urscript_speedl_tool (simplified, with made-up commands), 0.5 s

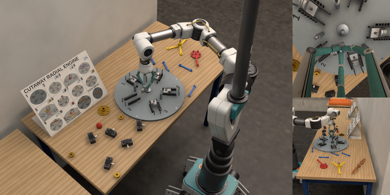R -9 1258 1165, 1 100 0, 81 -1 -58, 3, tips 0 -8 199, 5 4 199, -8 4 199. Base. Camera 1346, 0 76 65, 100 1 0

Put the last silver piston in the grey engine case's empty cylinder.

speedl(in_tool([-0.078, -0.066, 0.039, -0.01, 0.01, -0.17]), a=5)
rq_move(249)
set_thumb([0.000, 0.000, 0.000])
set_index([0.000, 0.000, 0.000])
set_middle([0.000, 0.000, 0.000])
set_base([0.000, 0.000, 0.000])
